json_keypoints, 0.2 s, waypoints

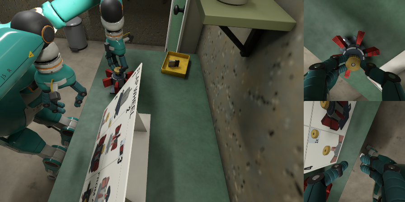R 381 -143 169, -1 0 -100, -87 -48 1, 26, tips 0 -22 145, 12 21 146, -12 21 147. L 462 109 116, 0 -1 -100, 76 -64 1, 23, tips 0 20 145, 12 -20 146, -12 -21 146. Base. Camera 644 -435 591, -4 64 -77, 99 13 6
{"right": {"points": [381.4, -142.1, 289.4, 400.7, -131.6, 169.2, 360.5, -153.8, 169.6], "thumb": [0.0, -22.2, 145.3], "index": [11.5, 20.7, 146.2], "middle": [-11.5, 20.9, 146.5]}, "left": {"points": [461.1, 110.2, 236.1, 478.2, 95.2, 116.3, 445.1, 123.0, 115.9], "thumb": [0.0, 19.8, 144.8], "index": [11.5, -20.2, 146.0], "middle": [-11.5, -20.9, 146.0]}, "base": [0.0, 0.0, 0.000]}

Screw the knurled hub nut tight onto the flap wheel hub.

{"right": {"points": [380.9, -141.9, 289.8, 400.2, -131.4, 169.6, 360.2, -153.6, 169.9], "thumb": [0.0, -22.3, 145.3], "index": [11.5, 20.2, 146.4], "middle": [-11.5, 21.0, 146.5]}, "left": {"points": [458.6, 109.6, 236.1, 464.9, 96.2, 116.2, 453.8, 122.2, 116.0], "thumb": [0.0, -6.3, 132.8], "index": [11.5, -0.2, 139.0], "middle": [-11.5, -0.8, 138.6]}}
